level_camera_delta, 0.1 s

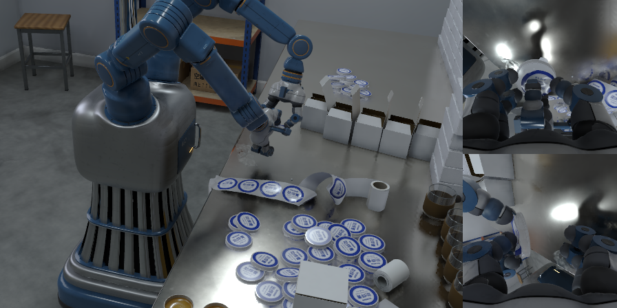R 163 722 1411, 40 64 66, -34 77 -55, 62, tips 0 -43 113, 15 41 114, -15 41 114. L 192 685 1438, -16 95 -26, 85 0 -52, 41, tips 0 26 116, 17 -38 118, -17 -38 118. Camera 803, 3 49 87, 100 -6 0

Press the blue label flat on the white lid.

R501501503500500500499t500501500i500500500m500501500 L500499500500500500485t500484491i498515496m502513497
